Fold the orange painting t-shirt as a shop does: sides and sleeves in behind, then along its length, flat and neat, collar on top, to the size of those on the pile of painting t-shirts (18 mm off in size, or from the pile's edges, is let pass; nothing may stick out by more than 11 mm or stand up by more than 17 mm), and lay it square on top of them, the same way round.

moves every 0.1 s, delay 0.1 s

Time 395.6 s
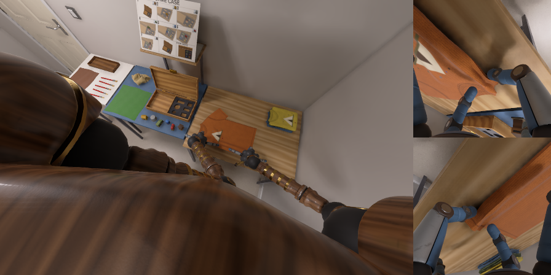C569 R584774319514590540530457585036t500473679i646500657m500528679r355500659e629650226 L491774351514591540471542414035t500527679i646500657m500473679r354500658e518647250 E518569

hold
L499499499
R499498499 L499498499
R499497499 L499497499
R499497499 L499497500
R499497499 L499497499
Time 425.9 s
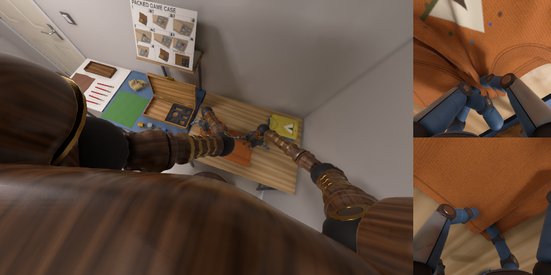C569 R595777343500600500533500594027t500477679i646500657m500523679r355500659e625646263 L502777376500600500467500406004t500507676i474500614m500483677r360500660e518642296 E518569

Rt500498501 Lm500505500
Lm500505499
Lm500505499
Rt500508500m500495500 Lm500505499
Lm500505499
Rt500508500m500495500 Lm500506499
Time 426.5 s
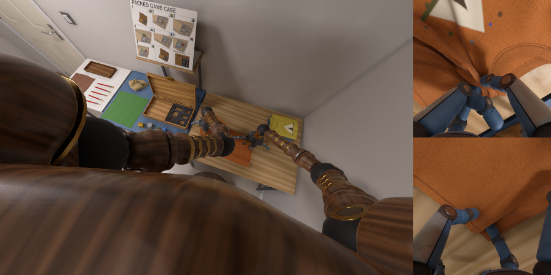C569 R595776343500600500533500594022t500481679i646500657m500522679r355500659e625646263 L502777377500600500467500406003t500508677i474500614m500486678r360500660e519642296 E518569

Rt500509499m500495500 Lm500506498
Rt500510498m500495500 Lm500507498
Rm500495500 Lm500508497
Rm500495499
Rm500494499
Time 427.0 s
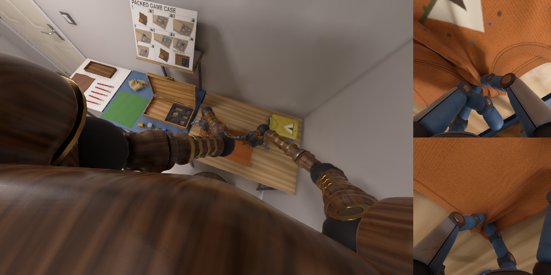C569 R595777343500600500533500594002t500493678i646500657m500514679r355500659e625646263 L502777377500600500467500406003t500509678i474500614m500487679r360500660e519642296 E518569

Rm500493498
Rm500493497
Rt500503498m500492497
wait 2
R499498498499499500500 L497500497
R498494497498499500500 L497496496498499500500
R498491496498500500500 L497492496
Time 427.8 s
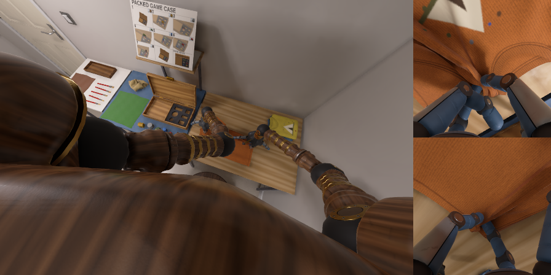C569 R595776343500600500532500595001t500491679i646500657m500512679r355500659e626646263 L502776376500600500467500406003t500509678i474500614m500487679r360500660e519642295 E518569

R498489496498500500500 L498489496498500500500
R498488496498500501500 L498488495498500501500
R497488496498500501500 L497488495498500501500
R498488495498500500500 L497488495498500501500
R497487494498500501500 L497488494498500501500
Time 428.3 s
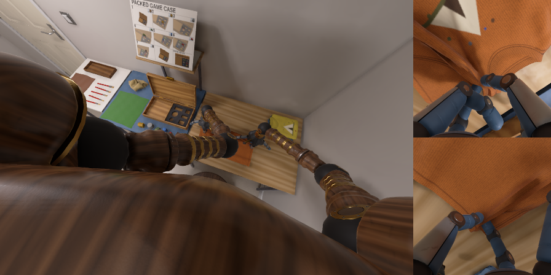C569 R594771341499600496532504595001t500491679i646500657m500511679r355500659e628644261 L501771374499600497468497405002t500509678i474500614m500487679r360500660e522639294 E518569

R497487493497500501500 L496488493497500500500
R496487492 L496487492497500500500
R496486491498500500500e507494500 L496487491498500501500e507493500
R496486490497500501500 L496486490498500501500
R496486490497500501500 L496486490497500501500
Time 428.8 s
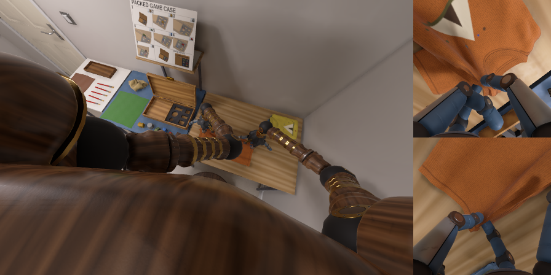C569 R593764337498600493532507594001t500491679i646500657m500511679r355500659e632642259 L500764370498600493468492406002t500509678i474500614m500487679r360500660e526637291 E518569

R495485490497500501500 L496486490496500501500
R496485489496500501500 L495486490496500501500
R495485489496500501500 L495485489496500501500
R494485489496500501500 L495485488496500502500
R495485488496500501500 L495485488496500502500
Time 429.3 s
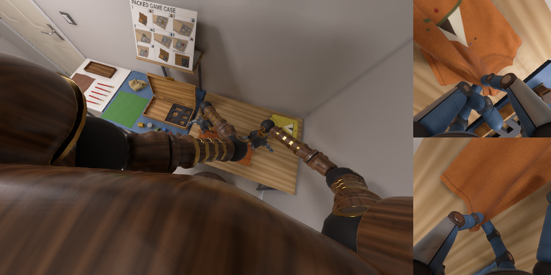C569 R591756331496599487532514594001t500491679i646500657m500511679r355500659e636640257 L498756364496599487468486406002t500509678i474500614m501487679r360500660e529634289 E518569

R495485487496500502500 L494486488496500501500
R495486487496500502500 L494486487496500501500
R494487487496500501500e506495500 L494487486497500501500
R494487486496500501500 L494488486497500501500e506494498
R494487485496500501500 L494488486496500501500
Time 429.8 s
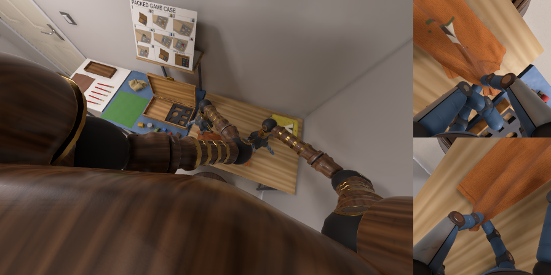C569 R588748324493598480532521593001t500491679i646500657m500511679r355500659e639637255 L495749357494598481468480407002t500509678i474500614m501487679r360500660e533631285 E518569

R494488485497500501500 L494488486496500501500
R494489485497500501500 L494489485497500501500
R494489485497500501500 L494489484497500501500
R494490485497500501500 L494491484497501501500
R494492485497500501500 L493492485497501501500
